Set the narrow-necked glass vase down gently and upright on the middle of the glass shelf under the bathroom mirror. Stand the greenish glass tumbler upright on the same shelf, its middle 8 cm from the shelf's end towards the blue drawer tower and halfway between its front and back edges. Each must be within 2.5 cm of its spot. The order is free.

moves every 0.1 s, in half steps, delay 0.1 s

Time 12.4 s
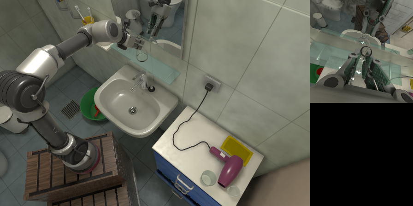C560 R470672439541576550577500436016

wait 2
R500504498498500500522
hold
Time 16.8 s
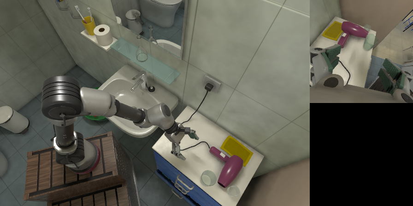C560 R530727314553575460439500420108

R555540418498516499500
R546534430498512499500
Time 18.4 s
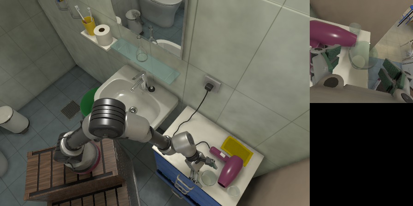C560 R551752287547575453429500429108

R512528484
R508516490
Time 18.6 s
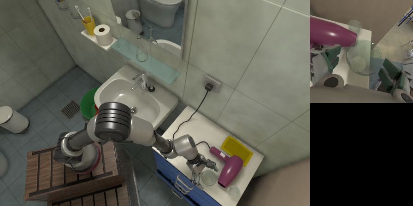C560 R553756285547575453429500429108

R503506495
hold
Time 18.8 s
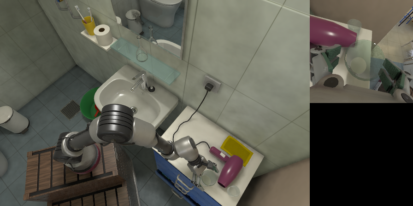C560 R553758284547575453429500429108

hold
R498496499500500498460
R498496499500500498460
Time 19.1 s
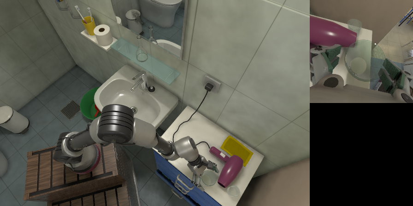C560 R553758284547575453429500429108

R499498496500500500460
R499498496
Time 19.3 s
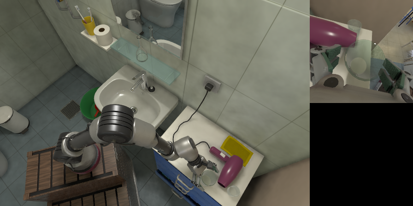C560 R553758284547574453429500429108

hold
R498496499500500500460
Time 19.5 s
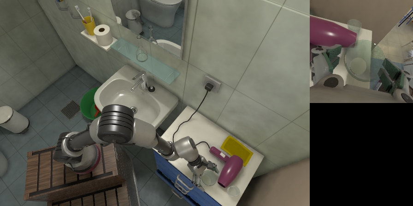C560 R553758284547574453429500429100

R498496499500500500468
hold
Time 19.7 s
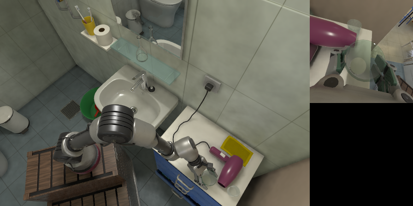C560 R553758284547574453429500429067

hold
hold
R500486498
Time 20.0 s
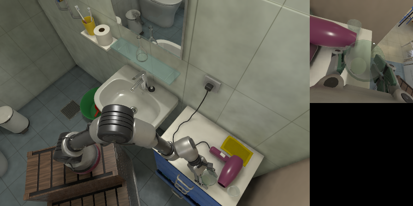C560 R553758284547574453429500429067

R498472499
R496446501500498500500
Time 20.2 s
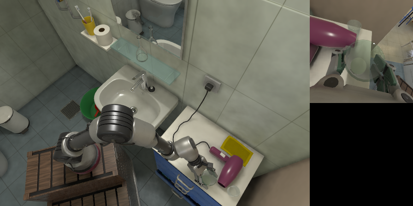C560 R553757284547574453429500429067

R493422506500496500500
R486404518500492500500
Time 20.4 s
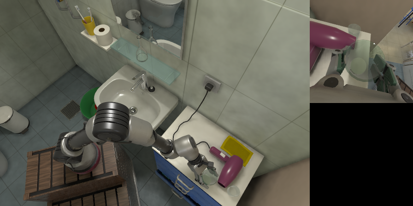C560 R553751285548574453430500428067

R477398533500488500500
R469404549500484500500
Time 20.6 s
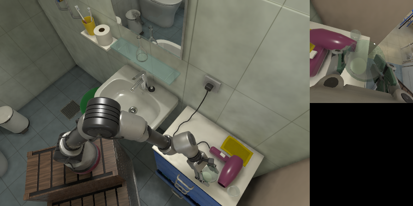C560 R552741287549574455433500426067

R461416564500480500500
R451432575500478500500
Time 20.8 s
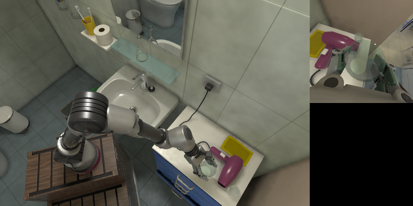C560 R548731293552574458438500422067

R447444584500474500500
R444450589500472500500
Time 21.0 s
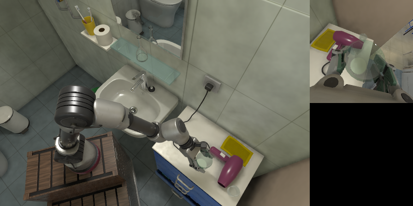C560 R543725301556574463444500417067

R444452589500470502500
R444454589500470502500
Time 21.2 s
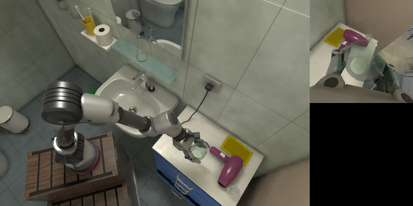C560 R537720311559574468453500412067

R444454589500468500500
R445454591502466500500
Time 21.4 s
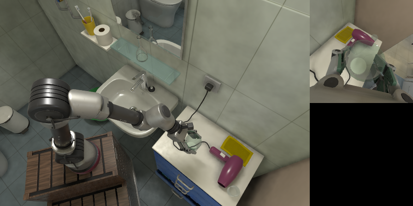C560 R532715320562574475463499407067

R442454589502466501500
R442454589500466502500
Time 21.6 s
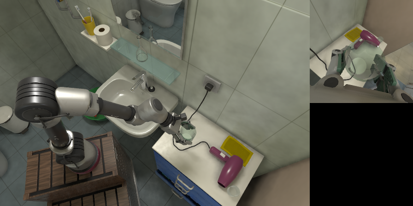C560 R526710330565574483475500403067

R444454589500464500500
R445454591500462500500
